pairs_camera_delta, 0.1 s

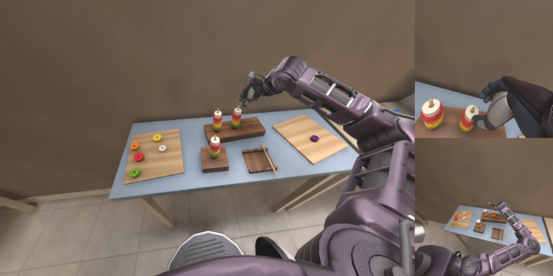R 138 -136 537, -37 57 73, 13 -75 65, 32, tips 13 17 105, 20 62 106, 5 62 105, -8 35 54, -18 34 49. Base. Camera 1352, 0 -65 -76

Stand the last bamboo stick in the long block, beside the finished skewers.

position x=+1 y=-1 z=-1 grip=-1 thumb thumb_x=+0 thumb_y=+1 thumb_z=+0 index index_x=+0 index_y=+0 index_z=+0 middle middle_x=+0 middle_y=+0 middle_z=+0 ring ring_x=+0 ring_y=-1 ring_z=+1 little little_x=+1 little_y=-1 little_z=+1 | base forward=+0 left=+0 turn_left=+0.0
